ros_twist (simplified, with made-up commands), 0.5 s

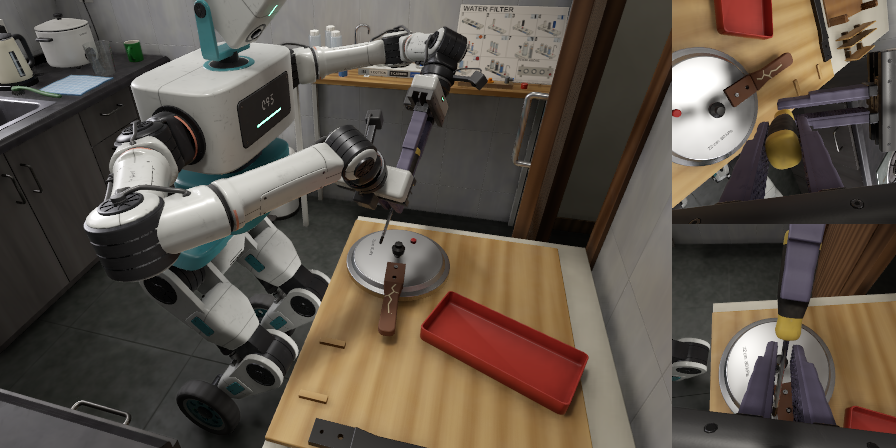R 437 -56 200, 9 67 -74, 99 -14 0, 15. L 445 -1 249, -9 -69 -72, -10 -71 69, 29. Base. Camera 619 -764 686, -32 74 -59, 93 38 -3

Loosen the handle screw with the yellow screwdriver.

right_twist: {linear: {x: -0.002, y: -0.014, z: 0.018}, angular: {x: 0.00, y: 0.00, z: 0.00}}
right_gripper: {position: 0.031}
left_twist: {linear: {x: 0.000, y: 0.000, z: 0.000}, angular: {x: 0.00, y: 0.00, z: 0.00}}
left_gripper: {position: 0.000}
cmd_vel: {linear: {x: 0.000, y: 0.000}, angular: {z: 0.000}}
